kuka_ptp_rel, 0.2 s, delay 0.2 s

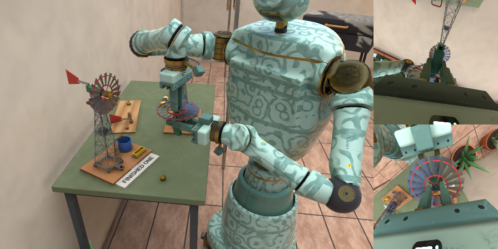R joints 103 31 -73 111 -130 136 -78, 420 -110 325, -1 0 -100, 94 34 -1, 21. L joints 48 27 -66 122 34 -25 28, 418 -105 266, 34 -94 -3, 94 34 -1, 21. Torso joints 298. Base. Camera 923 502 729, -57 -64 -51, -75 66 0

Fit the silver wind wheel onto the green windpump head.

R: PTP_REL {A1 -0.39, A2 0.10, A3 -0.10, A4 0.30, A5 -0.13, A6 -0.33, A7 0.31}
R: GRIP(0.0)
L: GRIP(0.0)
